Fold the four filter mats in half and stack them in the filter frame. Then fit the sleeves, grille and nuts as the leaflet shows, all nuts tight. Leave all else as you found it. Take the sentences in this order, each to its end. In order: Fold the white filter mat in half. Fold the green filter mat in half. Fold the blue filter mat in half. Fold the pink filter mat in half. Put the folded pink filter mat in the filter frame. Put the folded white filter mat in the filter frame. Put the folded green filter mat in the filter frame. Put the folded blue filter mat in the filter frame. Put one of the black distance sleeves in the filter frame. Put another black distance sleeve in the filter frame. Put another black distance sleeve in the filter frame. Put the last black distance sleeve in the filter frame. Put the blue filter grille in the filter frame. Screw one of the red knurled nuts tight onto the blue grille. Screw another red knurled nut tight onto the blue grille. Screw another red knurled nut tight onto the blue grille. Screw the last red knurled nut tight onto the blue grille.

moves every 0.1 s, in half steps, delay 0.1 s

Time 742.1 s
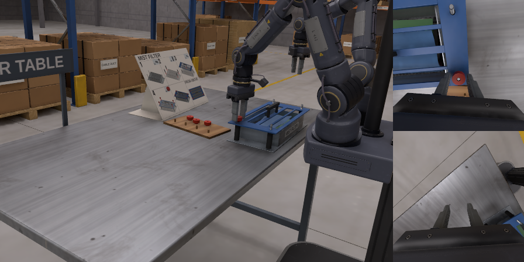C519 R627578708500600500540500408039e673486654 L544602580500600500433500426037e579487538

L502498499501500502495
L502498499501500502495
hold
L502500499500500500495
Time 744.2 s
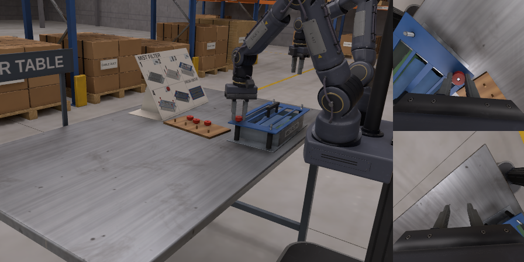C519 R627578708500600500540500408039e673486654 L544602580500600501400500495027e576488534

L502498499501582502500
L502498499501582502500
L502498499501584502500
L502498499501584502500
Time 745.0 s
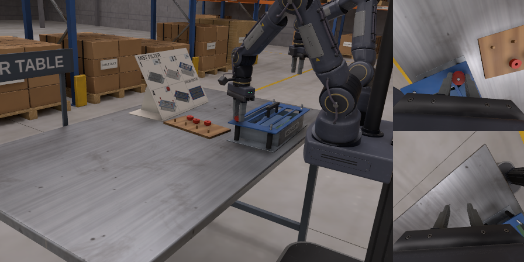C519 R627578708500600500540500408039e673486654 L544602580501600500459500591027e572491529

L502500499501582502500
L502498499500584500500
L502498499500584500500
L502498499501582502500
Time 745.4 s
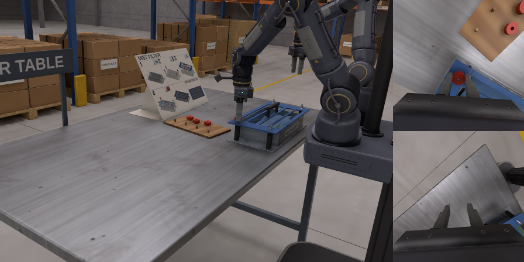C519 R627578708500600500540500408039e673486654 L544602580501600500517500599027e570493526

L502498499500584500500
L502498499500574500500
L502498499500544500500
hold
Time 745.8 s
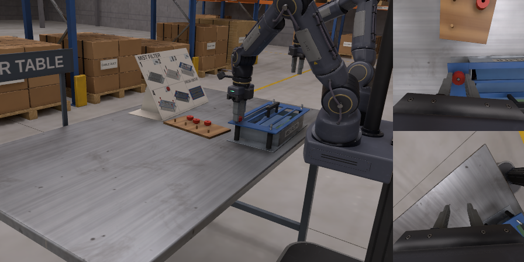C519 R627578708500600500540500408039e673486654 L544602580500600500566500575027e568494524

L502498499500502500500
hold
hold
L502498499500500500515
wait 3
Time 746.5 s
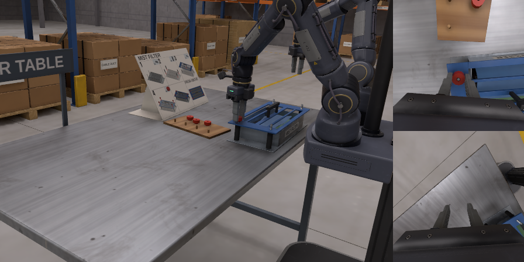C519 R627578708500600500540500408039e673486654 L544602580500600499568500574027e568494524

hold
hold
hold
L502500499500486500500
L502500499500440500500
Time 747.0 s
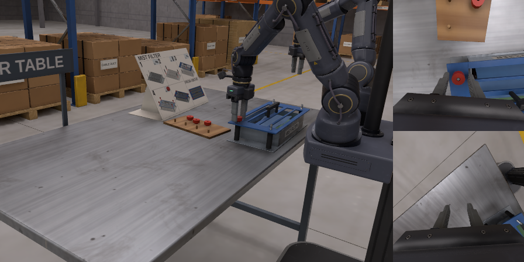C519 R627578708500600500540500408039e673486654 L544602580500600499568500574042e568494524

L502500499500398500500
L500498497500378500500
L500498497500378500500
L502498499501374502500
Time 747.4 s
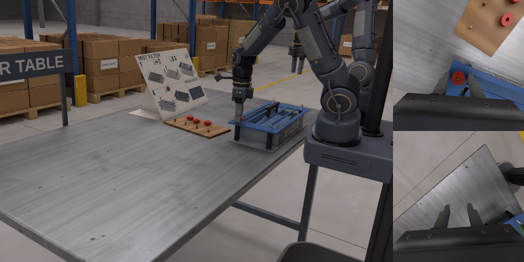C519 R627578708500600500540500408039e673486654 L544602580501600500513500599042e569493526

L503498500500374500500
L502498499500378500500
L500500500500376500500
L500500500500372500500
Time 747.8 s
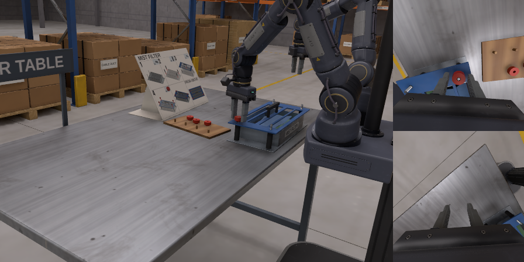C519 R627578708500600500540500408039e673486654 L544602580501600501432500573042e573491529

L502500499500376500500
L500498497500378500500
L500498497500376500500
L502498499500374500500
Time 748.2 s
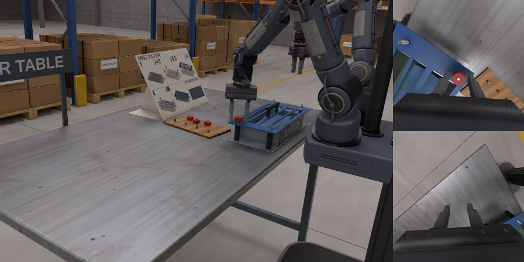C519 R627578708500600500540500408039e673486654 L544602580500600501400500492042e576489533

L504500499500388500500
L503500498500432500500
hold
hold
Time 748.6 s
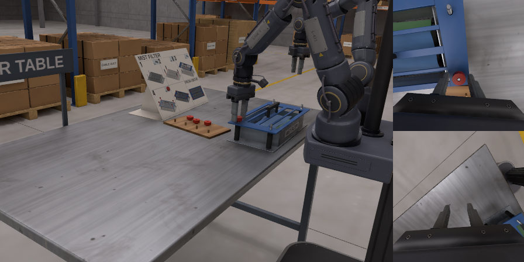C519 R627578708500600500540500408039e673486654 L544602580499600500432500427042e578487537

L500498500
hold
hold
L500500497500500500495
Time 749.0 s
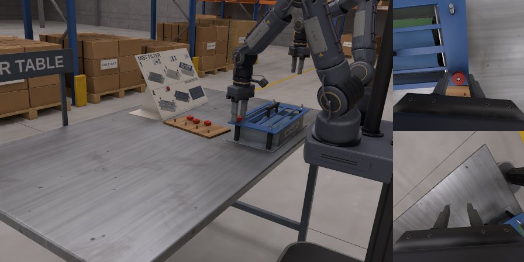C519 R627578708500600500540500408039e673486654 L544602580499600500432500426042e578487537

hold
L502498499501500502495
L502498499
L502498499500500500495
hold
L502500499500500500495
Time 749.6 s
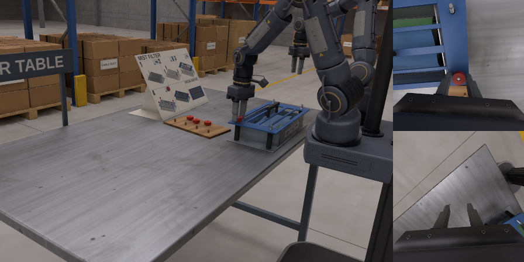C519 R627578708500600500540500408039e673486654 L543602580499600501433500426034e578487537

hold
L503500498500500500495
hold
L502498499
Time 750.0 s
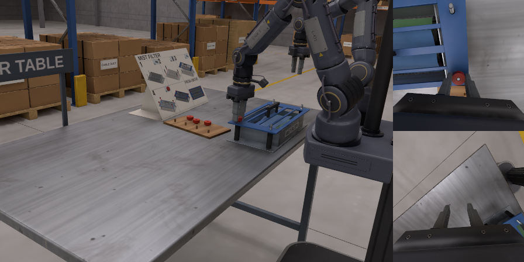C519 R627578708500600500540500408039e673486654 L543602580499600500433500426028e578487537

hold
L502498499500500500495
hold
L502498499500500500504
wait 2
L502498499500510500500
L502498499500540500500
L502498499500568500500
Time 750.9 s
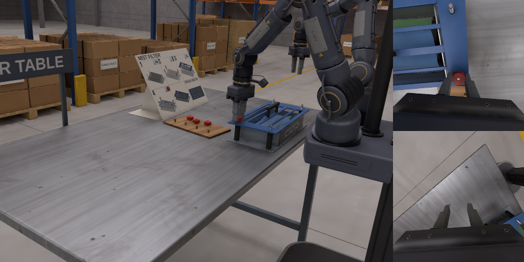C519 R627578708500600500540500408039e673486654 L543602580499600500431500428027e578487537

L503498498500580500500
L503498498500582500500
L503498498500582500500
L502498499500584500500
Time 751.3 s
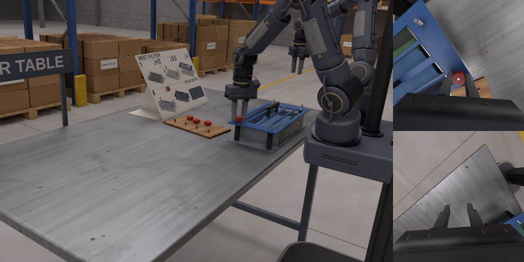C519 R627578708500600500540500408039e673486654 L544602580499600501404500473027e576488534

L502498499500582500500
L502498499500582500500
L502498499500584500500
L502498499500582500500
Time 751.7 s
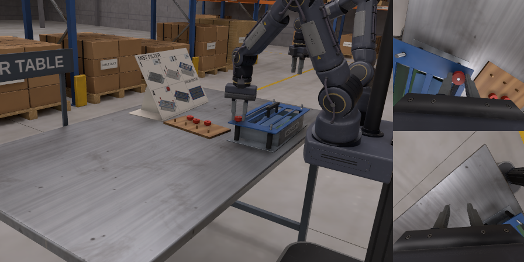C519 R627578708500600500540500408039e673486654 L544602580500600501405500532027e574490531

L502498499500582500500
L500498497500582500500
L500498497500584500500
L500498497500582500500
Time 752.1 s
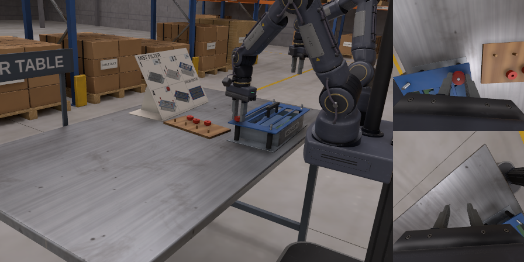C519 R627578708500600500540500408039e673486654 L544602580501600501440500580027e572491529

L500498497500584500500
L500498497500582500500
L500498497500582500500
L502498499500582500500
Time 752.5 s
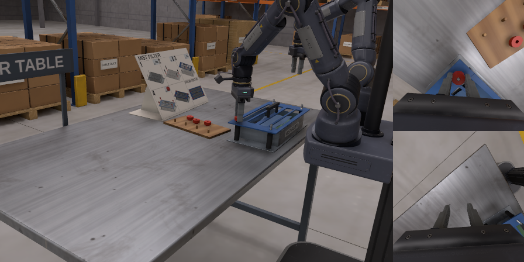C519 R627578708500600500540500408039e673486654 L544602580501600500495500600027e570493526

L502498499501582502500
L502498499501584502500
L502498499500574500500
L502498499500544500500
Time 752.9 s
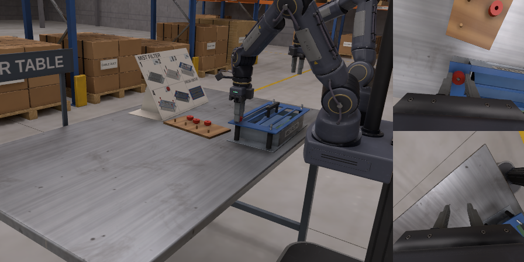C519 R627578708500600500540500408039e673486654 L544602580501600500552500586027e568494524

hold
hold
L502498499500500500515
hold
hold
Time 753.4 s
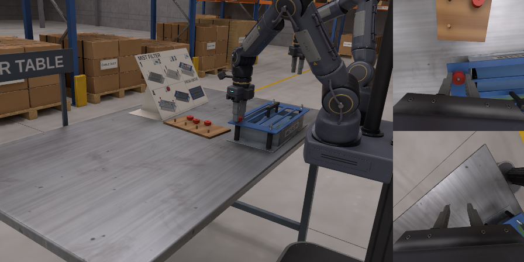C519 R627578708500600500540500408039e673486654 L544602580501600500567500574027e567495523

hold
hold
hold
hold
L502500499500486500500
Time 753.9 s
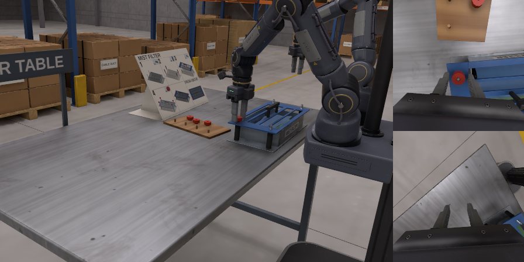C519 R627578708500600500540500408039e673486654 L544602580501600500567500574042e567495523

L502500499500440500500
L502500499500398500500
L500498497500376500500
L500498497500374500500
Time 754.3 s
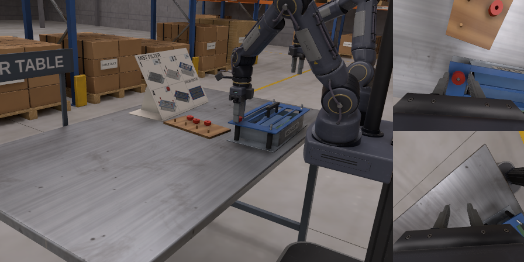C519 R627578708500600500540500408039e673486654 L544603580501600500535500594042e568494525

L500498500500378500500
L500500500500374500500
L502500499500376500500
L502498499500376500500
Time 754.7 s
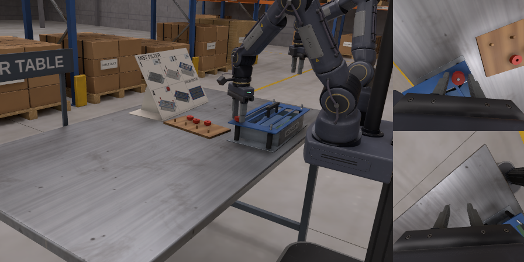C519 R627578708500600500540500408039e673486654 L544603580501600501449500586042e571491528

L502498499500376500500
L502498499500376500500
L502500499500378500500
L500500497500376500500
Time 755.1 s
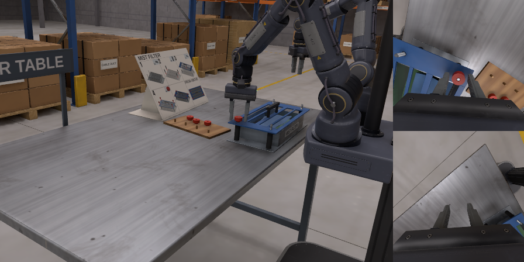C519 R627578708500600500540500408039e673486654 L544602580500600501401500513042e575489532

L500500497500374500500
L502498499500390500500
L502498499500436500500
hold
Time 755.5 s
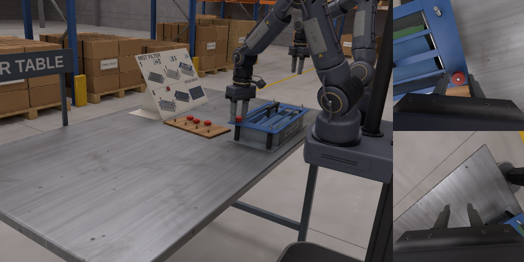C519 R627578708500600500540500408039e673486654 L543602580499600501426500433042e578488536

hold
L503500498500500500500
hold
hold
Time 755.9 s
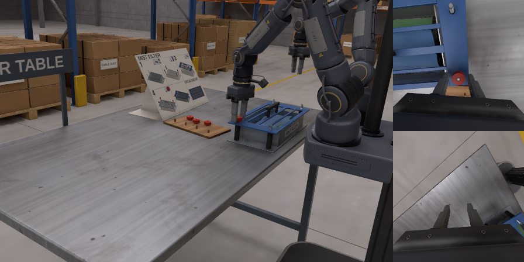C519 R627578708500600500540500408039e673486654 L544602580499600501433500426042e578487537

hold
L500498497500500500495
hold
L502498499500500500495
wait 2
L500500497500500500495
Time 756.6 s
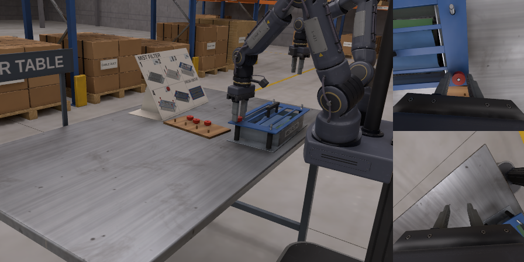C519 R627578708500600500540500408039e673486654 L544602580499600500433500426037e578487537

hold
L502500499500500500495
hold
L502498499500500500495
hold
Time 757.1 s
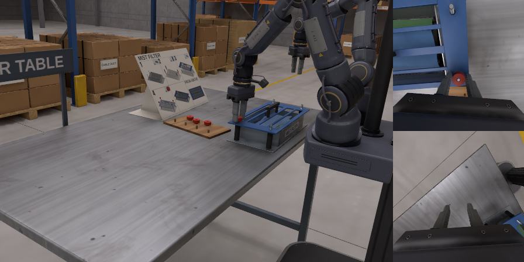C519 R627578708500600500540500408039e673486654 L544603580499600500433500426032e578487537

L500498497501500502495
L502500499501500502495
hold
L502500499500500500495
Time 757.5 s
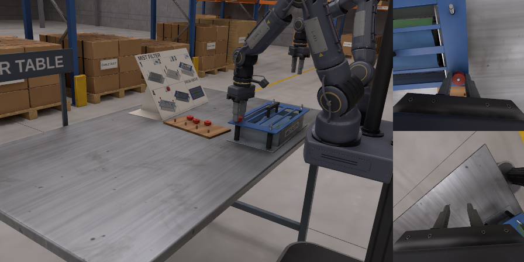C519 R627578708500600500540500408039e673486654 L544602580499600501433500426028e578487536

L502498499500500500504
hold
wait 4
L502500499500510500500
L502500499500536500500
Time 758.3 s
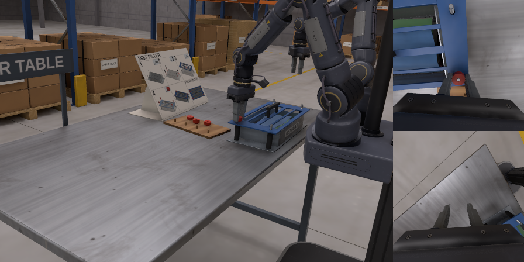C519 R627578708500600500540500408039e673486654 L544602580499600501432499426027e578487536

L502500499500560500500
L502498499500572500500
L500498497500574500500
L500498497500574500500
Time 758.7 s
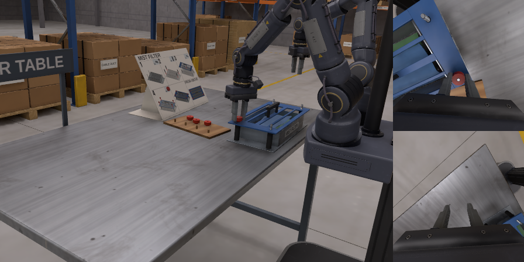C519 R627578708500600500540500408039e673486654 L544602580499600501408500461027e577488534

L500498497500574500500
L502498499500572500500
L500498500498572501500
L500498500498572501500
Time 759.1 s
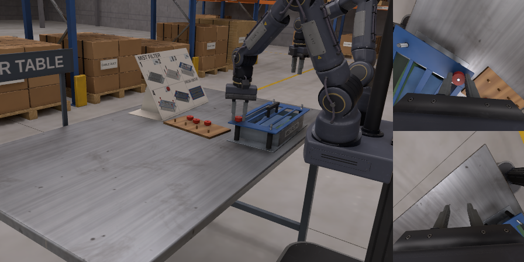C519 R627578708500600500540500408039e673486654 L544603580500600501401500513027e575489532

L500498500500574500500
L500498500500554500500
L502498499500524500500
hold
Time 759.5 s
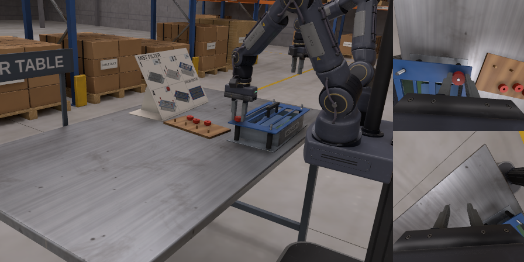C519 R627578708500600500540500408039e673486654 L544603580500600501415500553027e573490530

hold
L502498499500498500515
hold
hold
hold
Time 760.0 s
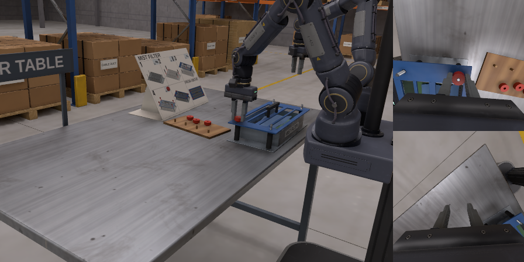C519 R627578708500600500540500408039e673486654 L544603580500600501415500553031e573490530

L500500497
hold
hold
hold
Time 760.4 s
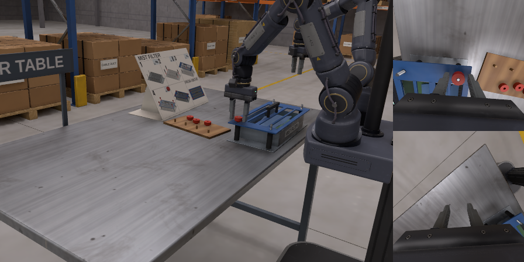C519 R627578708500600500540500408039e673486654 L543603580500600501415500553042e573490530

L502498499500500500495
hold
L502498499500500500495
hold
L502500499501500502495
hold
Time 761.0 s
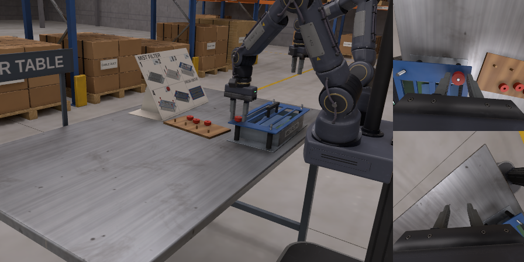C519 R627578708500600500540500408039e673486654 L543602580500600501415500553037e573490530

L502500499500500500495
hold
hold
L500498497500500500495
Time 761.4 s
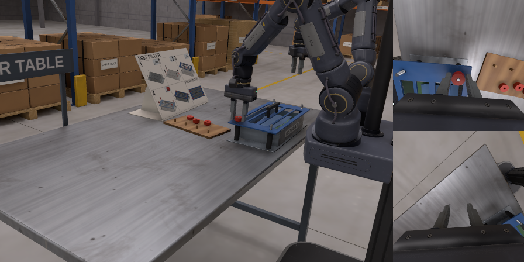C519 R627578708500600500540500408039e673486654 L543603580500600501415500553032e573490530

hold
L502498499500500500495
hold
L502500499500500500495
L502500499500500500495
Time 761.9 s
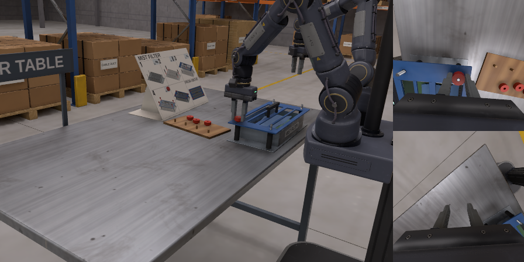C519 R627578708500600500540500408039e673486654 L544603580500600501415500553028e573490530

hold
L502498499501500502495
L502498499501500502504
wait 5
L502498499500504500500
L502498499500516500500
L502498499500528500500
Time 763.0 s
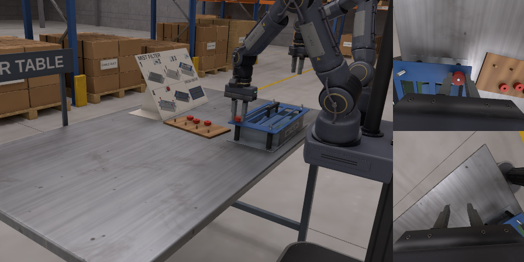C519 R627578708500600500540500408039e673486654 L544602580500600501416500554027e573490530

L502498499500532500500
L502498499500532500500
L502498499500532500500
L502498499500532500500
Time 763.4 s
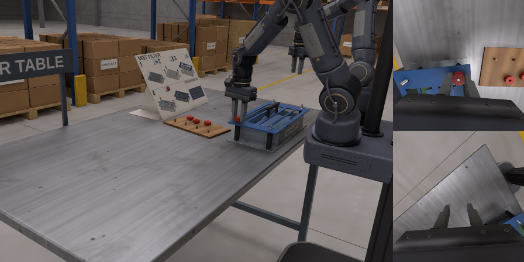C519 R627578708500600500540500408039e673486654 L543603580500600501429500570027e572491529

L502498499501532502500
L502498499501532502500
L502498499500532500500
L502498499500532500500
